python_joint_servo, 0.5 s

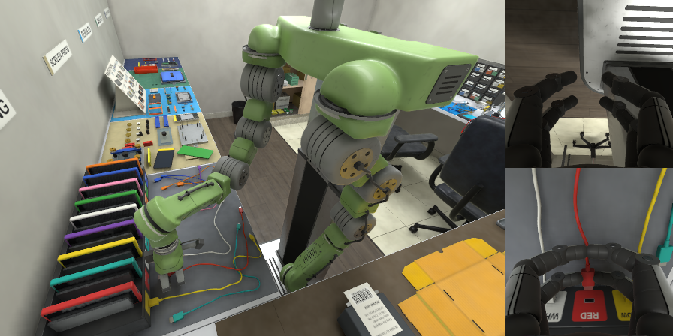R joints -42 16 33 64 57 -146 11, 456 130 844, 3 -1 -100, 1 100 -1, 0, tips 18 -7 130, 18 4 131, -18 13 130, -18 -15 129. L joints 0 -50 33 53 164 60 -106, 18 198 462, -27 0 -96, 0 -100 0, 30, tips 18 23 147, 18 -23 147, -18 -23 147, -18 23 147. Torso joints 666. Base. Camera 379 489 1495, -29 -72 -63, -94 34 4
right.servo_j([-0.729, 0.275, 0.584, 1.119, 1.000, -2.556, 0.187])
right.gripper.move(0.000)
right.move_thumb(0.018, -0.007, 0.130)
right.move_index(0.018, 0.004, 0.131)
right.move_middle(-0.018, 0.013, 0.130)
right.move_ring(-0.018, -0.015, 0.129)
left.servo_j([-0.002, -0.877, 0.576, 0.924, 2.862, 1.043, -1.847])
left.gripper.move(0.030)
left.move_thumb(0.018, 0.023, 0.147)
left.move_index(0.018, -0.023, 0.147)
left.move_middle(-0.018, -0.023, 0.147)
left.move_ring(-0.018, 0.023, 0.147)
torso.move(0.666)
base.move(0.000, 0.000, 0.000)

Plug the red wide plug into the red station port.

right.servo_j([-0.720, 0.312, 0.542, 1.110, 0.954, -2.501, 0.144])
right.move_thumb(0.019, 0.010, 0.117)
right.move_index(0.018, -0.021, 0.109)
right.move_middle(-0.018, -0.012, 0.112)
right.move_ring(-0.018, 0.010, 0.112)
left.servo_j([-0.001, -0.877, 0.576, 0.924, 2.862, 1.043, -1.847])
left.move_thumb(0.018, 0.023, 0.146)
